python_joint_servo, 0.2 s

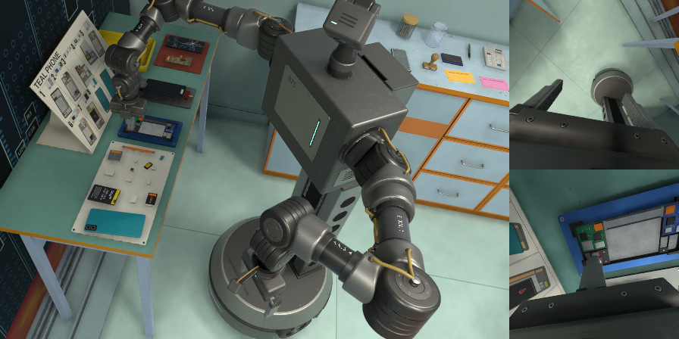R joints 85 58 -112 97 -65 -6 73, 463 -446 831, 0 0 -100, -82 57 -1, 0. L joints 114 54 -106 131 -84 13 166, 405 337 1039, 0 0 -100, 0 -100 0, 110. Torso joints 761. Base. Camera 738 651 2011, -39 -50 -77, -88 46 15
right.servo_j([1.487, 1.019, -1.949, 1.699, -1.129, -0.100, 1.270])
right.gripper.move(0.000)
left.servo_j([1.993, 0.934, -1.846, 2.287, -1.459, 0.233, 2.904])
left.gripper.move(0.110)
torso.move(0.761)
base.move(0.000, 0.000, 0.000)

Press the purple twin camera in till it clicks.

right.servo_j([1.490, 1.021, -1.945, 1.707, -1.138, -0.097, 1.276])
left.servo_j([1.997, 0.931, -1.844, 2.285, -1.461, 0.238, 2.904])
torso.move(0.759)
base.move(0.000, 0.000, 0.001)
